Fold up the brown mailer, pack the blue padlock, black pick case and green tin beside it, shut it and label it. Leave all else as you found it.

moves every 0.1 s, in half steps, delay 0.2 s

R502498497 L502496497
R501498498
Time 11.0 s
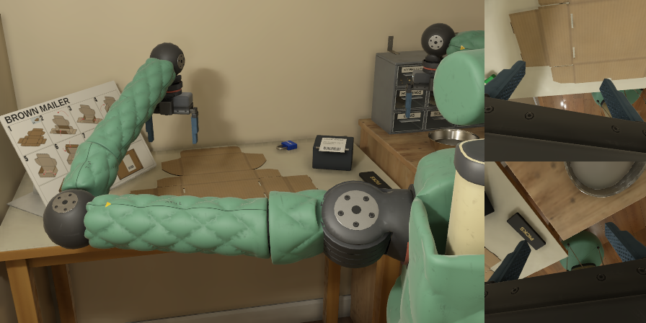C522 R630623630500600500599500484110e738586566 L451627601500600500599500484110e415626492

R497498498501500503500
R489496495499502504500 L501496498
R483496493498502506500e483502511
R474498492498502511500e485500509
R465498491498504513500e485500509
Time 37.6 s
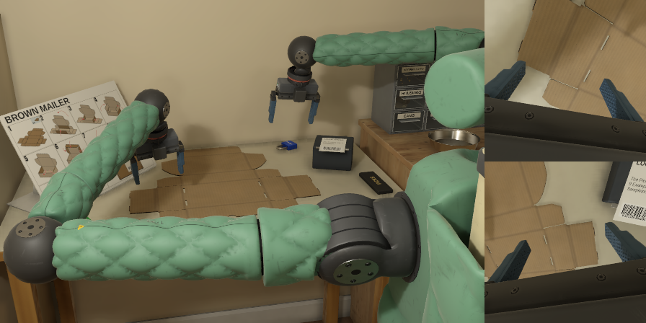C522 R532629642486597518598510518110e661568593 L441649593498597524593492537110e409625462

L519500510501504498500e501526527
L519500510e501526527
L519498510500504500500e503526531
L519498510500504500500e503520531
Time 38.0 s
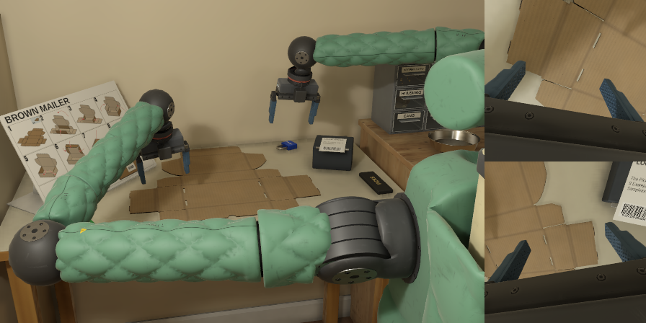C522 R533628642486597518598510518110e661568593 L445650596500597525593491535110e409628466

L519498510500504500500e503518531
L519496510500504500500e503516531
L521496512500504500500e503514531
L521494512502504501500e503512528
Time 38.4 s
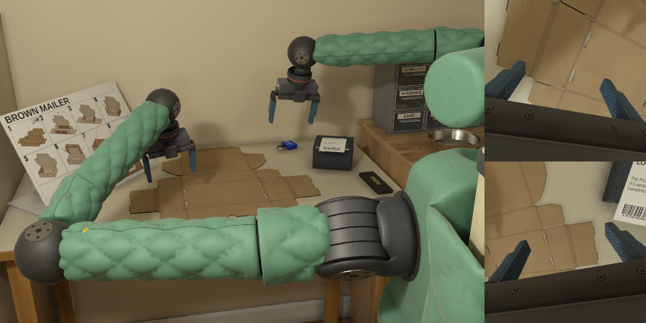C522 R532628642486597518598510518110e661568593 L450650599501597524595491531110e410630470

L519492510502504501500e502508526
L519492510500504500500e502508526
L519492510500504500500e502506526
L519492510502504501500e505506529
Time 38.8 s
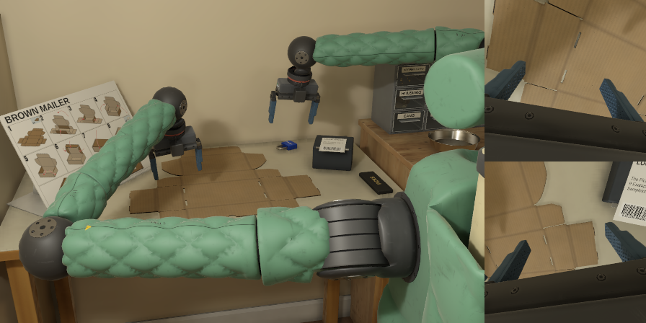C522 R532628642486597518598510518110e661568593 L453650602501597525595492529110e410630474

L519490510501504503500e502506526
L519490510501504503500e505502532
L519490510e504504527
L518490509500504500500e503500524
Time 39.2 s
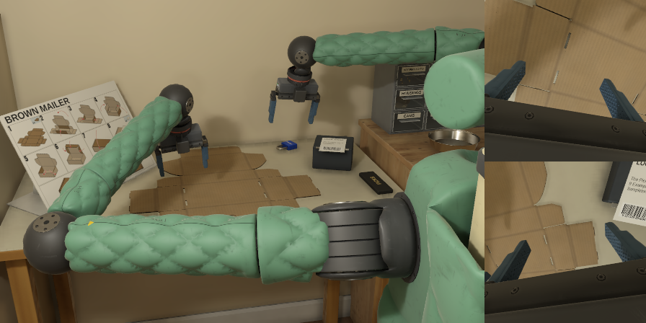C522 R532628642486597518598510518110e661568593 L458648605500597525596493526110e411630479

L517490507501504503500e503498524
L516490508501504503500e503498524
L518490509e503498524
L516490508501502503500e503498521
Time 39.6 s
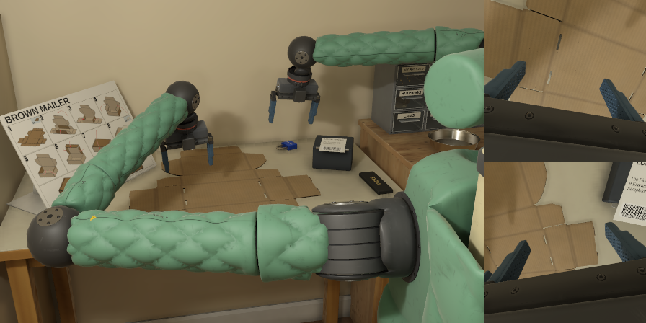C522 R532628642486597518598510518110e661568593 L461647607500597525597494523110e411628482

L516488505501502503500e502498518
L514488504501504503500e505498522
L513488506e505498522
L511490505499502502500e502494518
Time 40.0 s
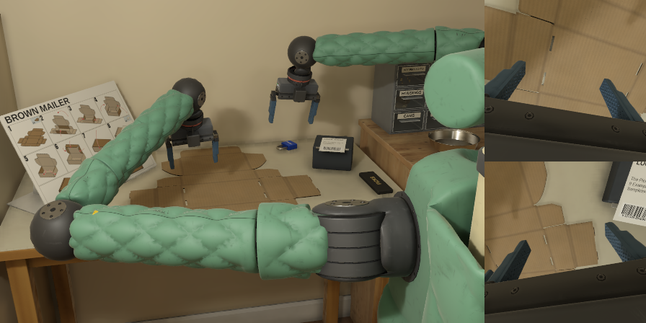C522 R532628642486597518598510518110e661568593 L464645609499597525598496521110e412627485

L512490503501502503500
L512490503
L511488505501502503500e504496519
L509490504e503496517
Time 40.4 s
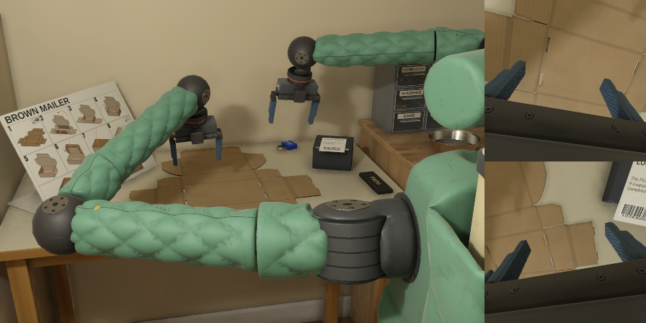C522 R532628642486597518598510518110e661568593 L466644610498597525598497520110e412626488

L509490501e503494514
L509492501500502500500e503496514
L508490503501502503500e503500514
L506492502501502503500e503500514
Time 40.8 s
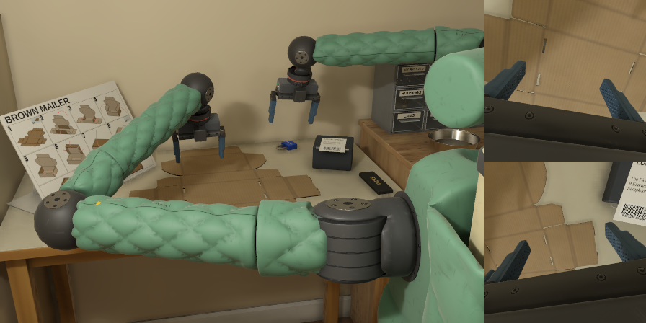C522 R532628642486597518598510518110e661568593 L467643611497597525598498519110e412623489

L506494502e502500511
L507492500e502500511
Le502498511
L504494501
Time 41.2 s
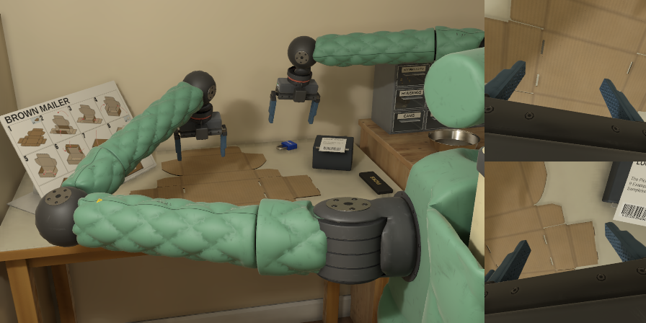C522 R532628642486597518598510518110e661568593 L468642611496597525598499518110e413623491

L504494501501502503500
hold
L504494498500500500500
hold
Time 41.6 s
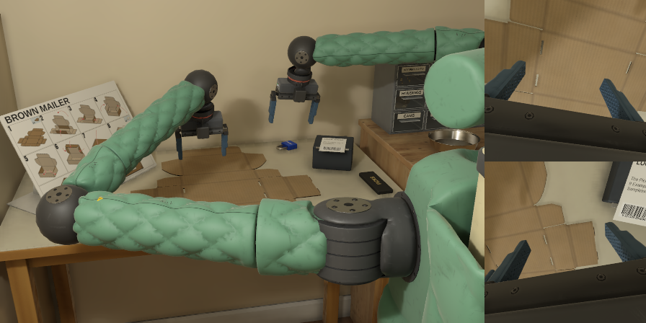C522 R532628642486597518598510518110e661568593 L469642612495597525599500517110e413622491

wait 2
R506496499 L504498501 B500500501
R510496499 L509496504 B500500502
R515498503500502500500 L513496509500502500500 B500500504
R522498507500504500500 L518496512500504500500 B500500507
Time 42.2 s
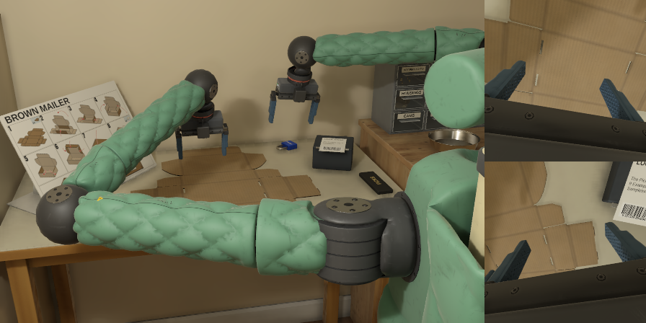C522 R533628642486597518598510518110e661568593 L469642612496597525598500518110e413622492

R528496509500504500500 L523496515500504500500 B500500509
R532496509500504500500 L527496520500504500500 B500500511
R538496511500506500500 L532496524502506501500 B500500513
R544498513500506500500 L536496526502506501500 B500500515
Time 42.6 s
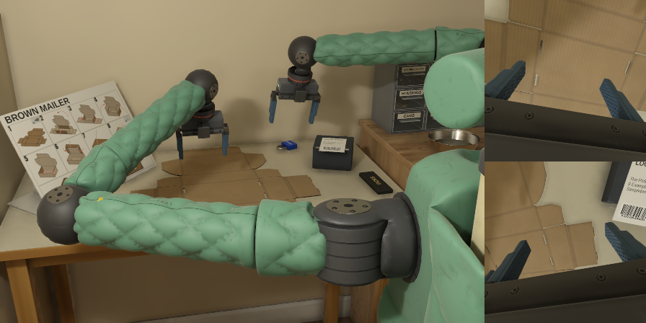C522 R533628642486597518598510518110e662568595 L469642612496597525599500517110e413623492

R551496514500506500500e527506503 L542496530500506500500e515502550 B500500517
R554496516500508500500e528504502 L545496534500508500500 B500500519
R556496518500508500500e529506503 L548496536500508500500 B500500520
R557496519500508500500 L550496538500508500500 B500500521
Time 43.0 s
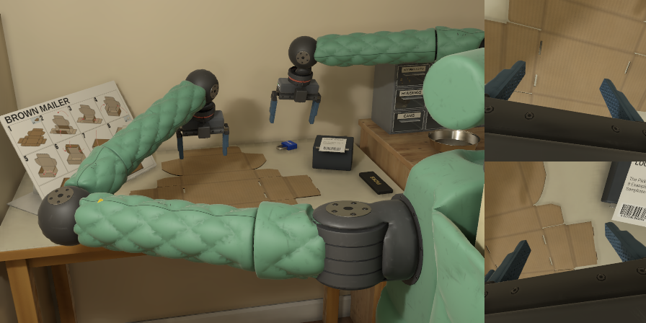C522 R533628642486597518598510517110e663567598 L469642612496597525599500517110e413623492

R563496520500510500500 L555496541500510500500 B500500522
R566498520500510500500 L556496539500510500500 B500500523
R565496521500508500500e539506502 L557496540502508501500 B500500523
R567496522500510500500 L558496543502508501500 B500500524
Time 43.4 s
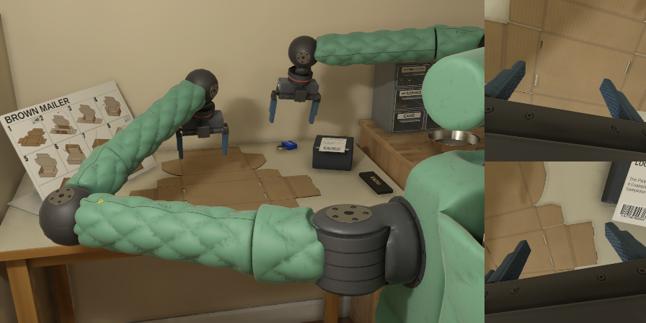C522 R533629642487597518598510517110e664568601 L469642612496597525599500517110e414624492

R568496521500510500500 L558496543500510500500 B500500524
R568498521500510500500 L556498542500510500500e523502563 B500500523
R565496521500508500500 L556498542500510500500 B500500523
R563496520500508500500 L555496541500510500500 B500500523
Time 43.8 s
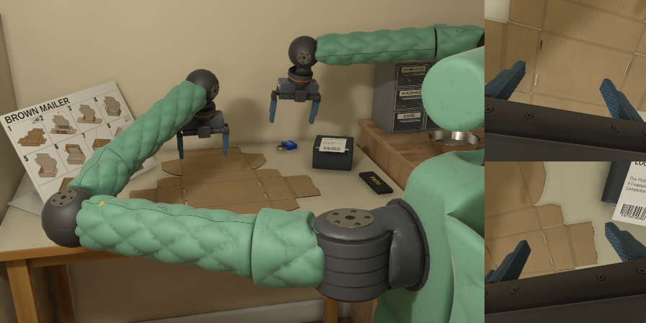C522 R533628642486597518598511517110e665567605 L469642612496597525599500517110e416624491

R560500518500510500500e534512499 L551498539500508500500 B500500521
R557496519500508500500e533508498 L550496538502508501500e522504558 B500500520
R554494519500508500500e532510499 L545494534502508501500 B500500519
R549494516500508500500e528510502 L542492530501506498500 B500500518
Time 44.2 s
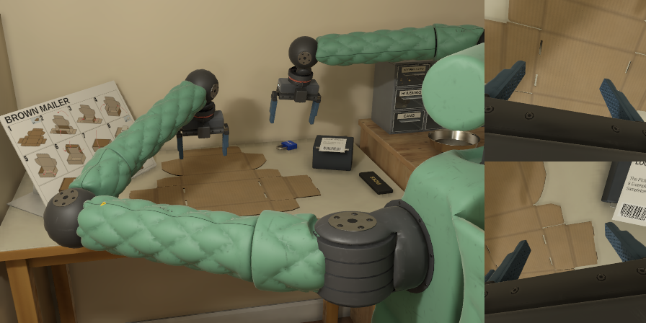C522 R533629642486597518598511517110e665567608 L469642612495597525599500517110e417624491

R546498514500506500500e524512504 L540498526500506500500 B500500516
R540498512500504500500 L534498525500506500500 B500500514
R534498510500504500500 L529496522500504500500 B500500512
R529498507500504500500 L526496519500504500500 B500500510
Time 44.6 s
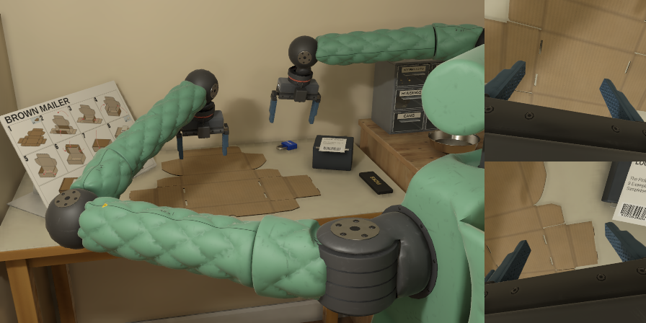C522 R533628642486597518598511518110e666568611 L469642612496597525599500517110e418623489

R524496507500504500500 L520496513 B500500508
R517496504 L516498508500502500500 B500500506
R511496502 L509496504
L506496502
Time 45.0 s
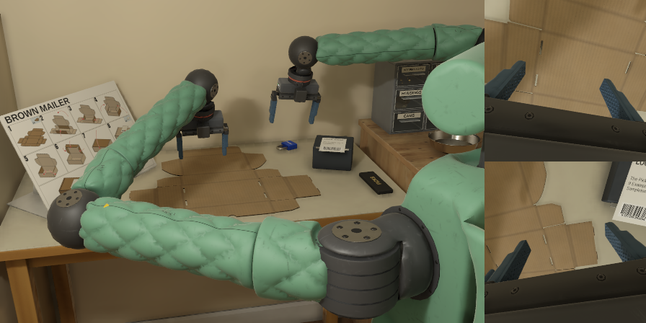C522 R533628642486597518598511518110e666568612 L469642612496597525598500517110e419624489

hold
R503498499
hold
hold
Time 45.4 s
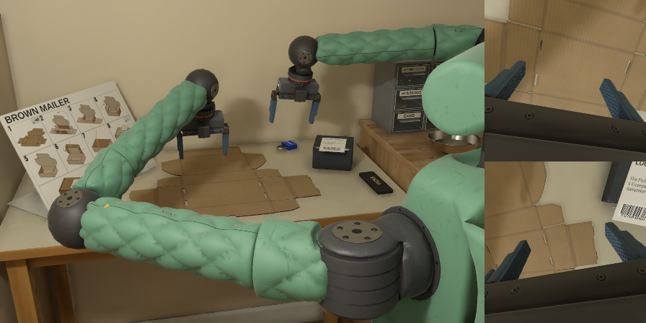C522 R533628642486597518598511518110e666568612 L469642612496597525598500517110e419624489

R485530504500500500478 L501512498500500500485
R467564510500500500460 L499526497500500500470
R458582513500500500461e442544519 L497534498
R461572512502500501472e447538515 L498530499502500501477
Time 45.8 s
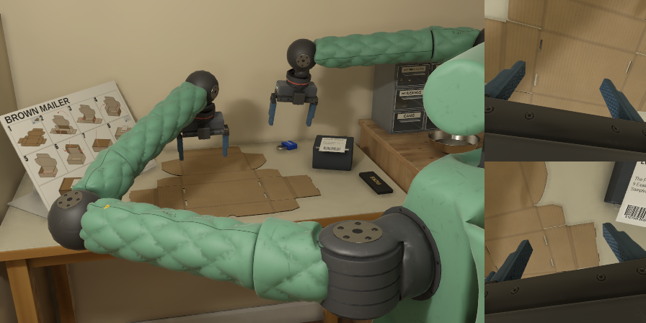C522 R529636643486597518598510518083e662572614 L469645612496597525598500517095e419625488

R470556509e452536514 L501522496
R481538504502500501496e462530511 L503514495
R489524502 L504508498
R493514500 L503504499
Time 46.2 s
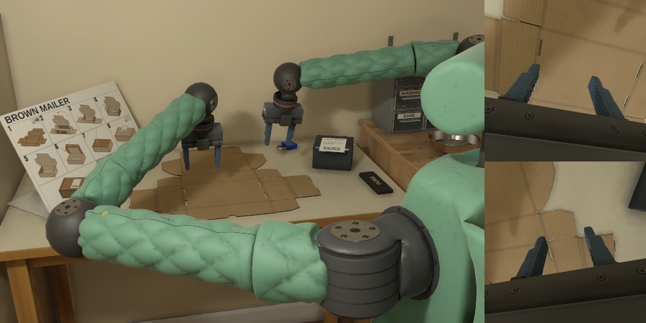C522 R522650646486597519598510518051e654577616 L469651611495597526598500517072e418628487

R497506501
R500500500 L501498498500500500497
L501496498
hold
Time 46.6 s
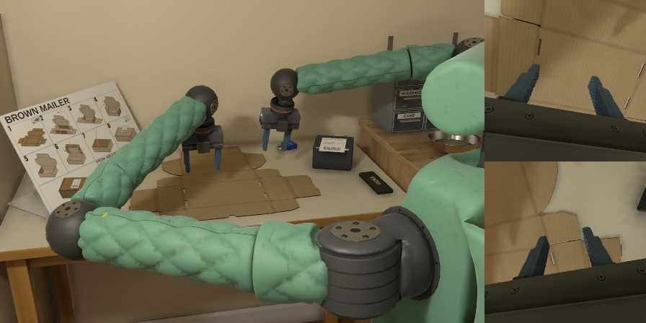C522 R521651646486597519598510518051e653579617 L468652611495597526598500517072e418628487

hold
hold
hold
R503538499 L503534499
R503574499e481546514 L501570498
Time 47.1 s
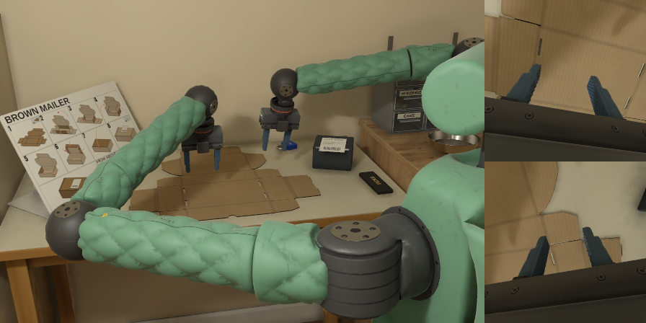C522 R520652646486597519598511518051e653578617 L468652611495597526598500517069e418628487

R503576499498502499500e481542511 L501574498
R503554499e482536509 L501550498
R504530498e486528507 L502528497
R504518498e487522506 L504516498
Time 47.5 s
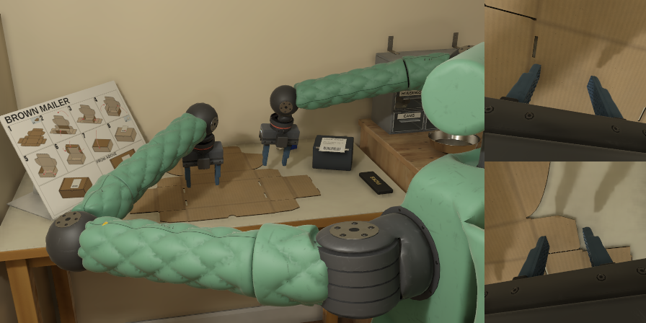C522 R520666646487597518598510517051e651585619 L468666611496597525598500517069e418635485

R504512498 L504524498
R503510499 L503532499
L501524498
R500504500 L501526498
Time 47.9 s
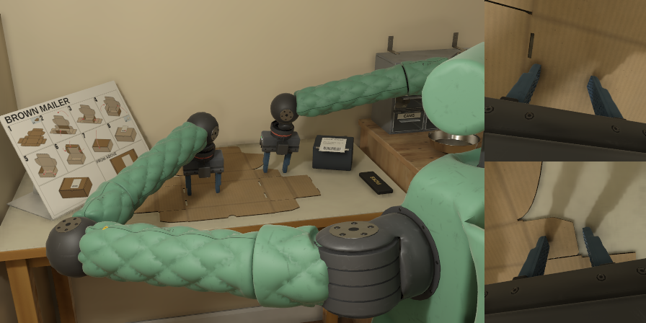C522 R521670646487597519598510517050e651587619 L468670611495596526598500517069e418636484

hold
hold
R494504498500500500500
R486504496499500497500
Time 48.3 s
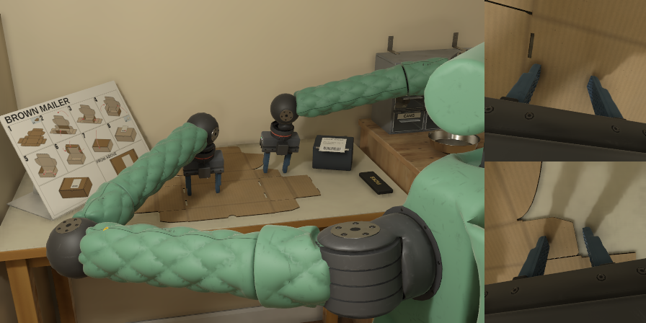C522 R521670646487597519598510517051e650587619 L468670611495596527598500517069e418637484

R483500496
R488496497
R494482498499500509500
R496464499499500516500
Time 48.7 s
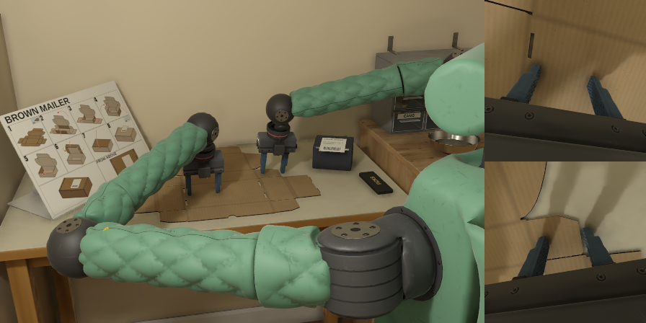C522 R518670645489598518598508517051e647587619 L468670611495596526598500517069e418637484

R489446498496500528500e538508504
R482438495493500536500e547516505
R471440493493500539500e539526507
R464450493493500539500e529532507
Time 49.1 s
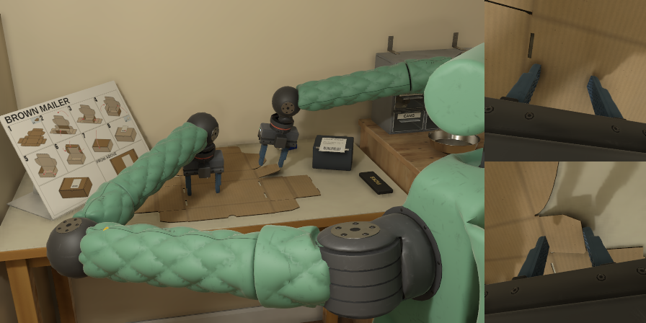C522 R516660645472595516595526516051e655587619 L468670611495596526598500517069e418637484

R455460492495500530500e501524506
R449472490496500517500
R437486487499500509500
R437506487501500503494
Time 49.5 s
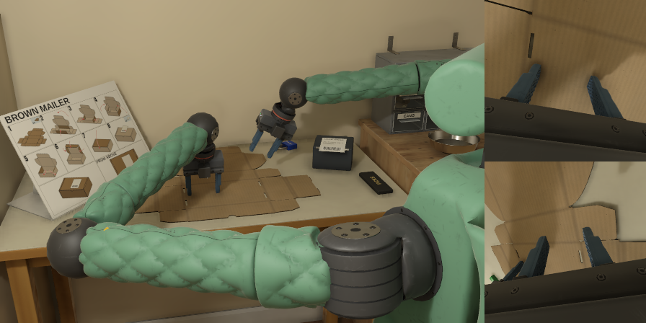C522 R504652643452587512587546515051e657591620 L468670611495596527598500517069e418637484

R446528488e434520502
R456546490501500498490e441526502
R471550493501500498500e453530502
R480546494e465530503
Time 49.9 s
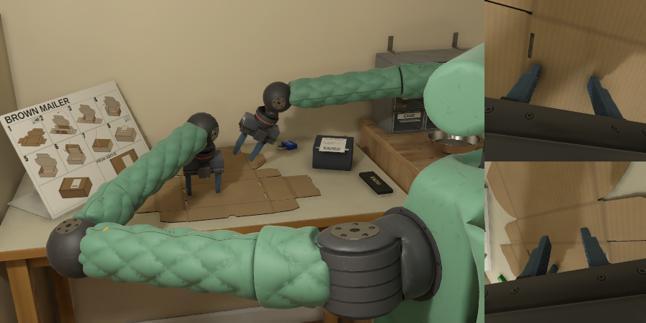C522 R494658642452587513587546515041e645593620 L468670611495596526598500517069e418637484

R492530497500500500500
R503512499499500497504
R519472503504500483500
R531434504507500468507
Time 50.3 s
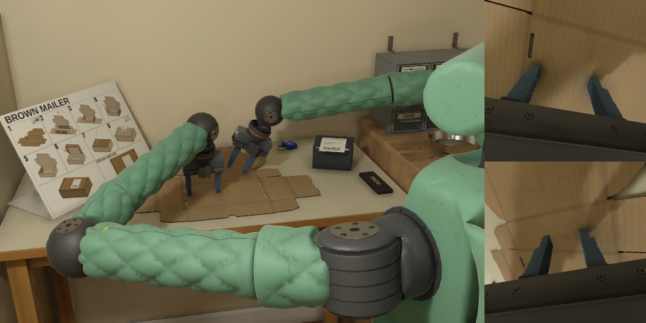C522 R492665641455588512589543515045e641597621 L468670611495596526598500517069e418637484

R539410492508500462500e463420476
R546410478508500462500e472420474
R564442454512500474500e510436481
R585478429516502487500e547448488
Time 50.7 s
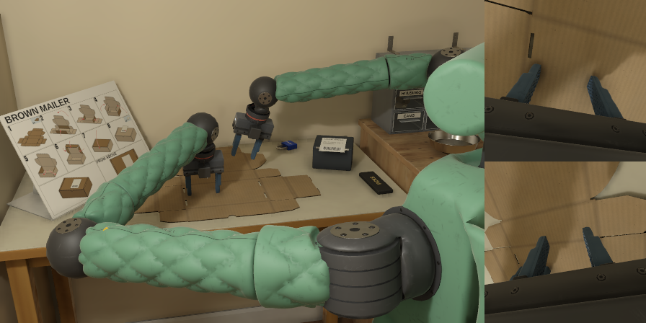C522 R500648638478596518597519517051e637581616 L468670611495596527598500517069e418637484

R597498418516504494500e562458490
R599500419515502496500e564464490
R605518450511502495500e576488498
R615534482505502496500e589510504
